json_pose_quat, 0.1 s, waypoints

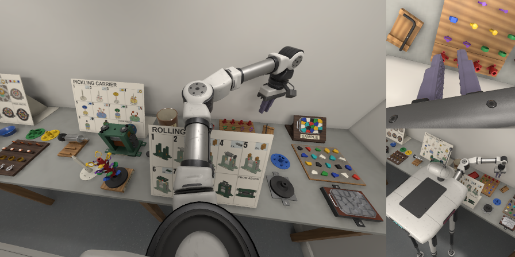R 785 -248 1083, -1 0 -100, -51 86 0, 18. Base. Head 9 46. Camera 250 12 1458, 69 10 -72, 15 -99 0
{"arm": {"position": [0.785, -0.248, 1.083], "rotation": [0.003, 0.267, -0.964, 0.001], "gripper": 0.018}, "base": [0.000, 0.000, 0.000], "head": [0.149, 0.798]}

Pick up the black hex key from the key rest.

{"arm": {"position": [0.795, -0.272, 1.088], "rotation": [0.001, 0.155, -0.988, 0.001]}, "head": [0.147, 0.798]}
